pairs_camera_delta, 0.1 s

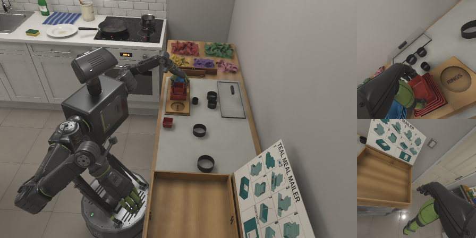R -188 274 906, -5 72 69, 90 33 -28, 96, tips 15 -12 123, 21 106 124, 4 106 125, -13 107 122, -28 104 102. L 5 -219 1709, -4 73 69, -100 -5 -1, 65, tips 16 -6 124, 21 -85 125, 5 -86 126, -12 -86 122, -28 -82 109. Base. Camera 1140, 5 -72 -69

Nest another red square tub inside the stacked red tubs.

R: position x=+0 y=+0 z=+0 | L: position x=+0 y=+13 z=+13 rotation rx=+0.2 ry=-0.3 rz=-1.0 grip=-15 thumb thumb_x=+0 thumb_y=-14 thumb_z=-1 index index_x=+0 index_y=+7 index_z=+1 middle middle_x=-1 middle_y=+4 middle_z=-1 ring ring_x=-1 ring_y=+3 ring_z=+0 | base forward=+0 left=+0 turn_left=+0.0
